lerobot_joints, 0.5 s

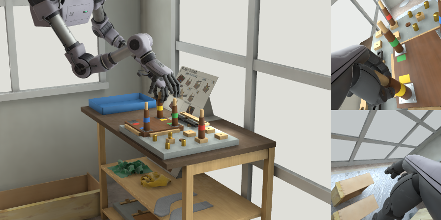R joints 22 -10 96 -10 -81 -1, 586 -210 1235, 0 0 -100, 100 0 0, 96, tips 15 -12 123, 26 105 124, 5 106 125, -16 106 122, -40 102 103. L joints -31 48 91 72 -26 -38, 280 505 1005, 0 1 -100, -94 33 0, 19, tips 15 -29 124, 22 -64 125, 5 -63 124, -12 -42 56, -28 -39 51. Torso joints 791. Base. Camera 1322 -2083 1716, -35 90 -27, 93 36 0
{"right_j1.pos": 22.3, "right_j2.pos": -10.2, "right_j3.pos": 96.0, "right_j4.pos": -10.1, "right_j5.pos": -81.2, "right_j6.pos": -1.1, "right_grip.pos": 100, "right_thumb_x.pos": 15.0, "right_thumb_y.pos": -12.0, "right_thumb_z.pos": 123.1, "right_index_x.pos": 25.9, "right_index_y.pos": 105.4, "right_index_z.pos": 124.4, "right_middle_x.pos": 5.0, "right_middle_y.pos": 106.3, "right_middle_z.pos": 125.3, "right_ring_x.pos": -16.1, "right_ring_y.pos": 106.2, "right_ring_z.pos": 121.7, "right_little_x.pos": -39.7, "right_little_y.pos": 102.0, "right_little_z.pos": 103.2, "left_j1.pos": -31.5, "left_j2.pos": 47.5, "left_j3.pos": 91.1, "left_j4.pos": 72.0, "left_j5.pos": -26.0, "left_j6.pos": -38.1, "left_grip.pos": 20, "left_thumb_x.pos": 15.2, "left_thumb_y.pos": -29.3, "left_thumb_z.pos": 123.7, "left_index_x.pos": 22.0, "left_index_y.pos": -64.4, "left_index_z.pos": 125.2, "left_middle_x.pos": 5.0, "left_middle_y.pos": -62.9, "left_middle_z.pos": 124.4, "left_ring_x.pos": -11.7, "left_ring_y.pos": -41.9, "left_ring_z.pos": 56.4, "left_little_x.pos": -27.6, "left_little_y.pos": -39.4, "left_little_z.pos": 51.1, "t1.pos": 790.8, "forward.pos": 0.0, "left.pos": 0.0, "turn_left.pos": 0.0}

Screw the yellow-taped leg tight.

{"right_j1.pos": 22.3, "right_j2.pos": -10.2, "right_j3.pos": 96.0, "right_j4.pos": -10.0, "right_j5.pos": -81.2, "right_j6.pos": -1.1, "right_grip.pos": 100, "right_thumb_x.pos": 15.0, "right_thumb_y.pos": -12.0, "right_thumb_z.pos": 123.1, "right_index_x.pos": 25.9, "right_index_y.pos": 105.4, "right_index_z.pos": 124.4, "right_middle_x.pos": 5.0, "right_middle_y.pos": 106.3, "right_middle_z.pos": 125.3, "right_ring_x.pos": -16.1, "right_ring_y.pos": 106.2, "right_ring_z.pos": 121.8, "right_little_x.pos": -39.7, "right_little_y.pos": 102.0, "right_little_z.pos": 103.2, "left_j1.pos": -16.1, "left_j2.pos": 48.5, "left_j3.pos": 76.2, "left_j4.pos": 94.1, "left_j5.pos": -59.2, "left_j6.pos": -91.0, "left_grip.pos": 5, "left_thumb_x.pos": 19.4, "left_thumb_y.pos": -62.0, "left_thumb_z.pos": 109.4, "left_index_x.pos": 20.1, "left_index_y.pos": -45.7, "left_index_z.pos": 118.5, "left_middle_x.pos": 5.0, "left_middle_y.pos": -49.1, "left_middle_z.pos": 117.8, "left_ring_x.pos": -11.5, "left_ring_y.pos": -41.6, "left_ring_z.pos": 56.6, "left_little_x.pos": -27.3, "left_little_y.pos": -39.5, "left_little_z.pos": 51.0, "t1.pos": 790.7, "forward.pos": 0.1, "left.pos": -0.1, "turn_left.pos": 0.0}
